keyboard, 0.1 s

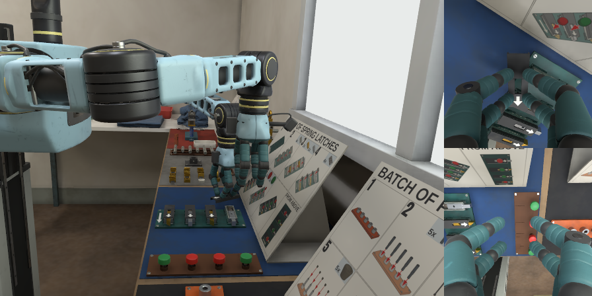R 66 228 702, 0 100 -1, 10 0 -100, 30, tips 19 -24 131, 19 23 131, -19 23 131, -19 -23 131. L 25 358 953, -1 100 0, 58 1 -82, 10, tips 19 13 131, 19 -13 132, -19 -13 131, -19 13 131. Base. Camera 419, 1 24 97, 100 -4 0

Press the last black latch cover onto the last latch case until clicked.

L> d3 f2 s10 i1 q10 x10
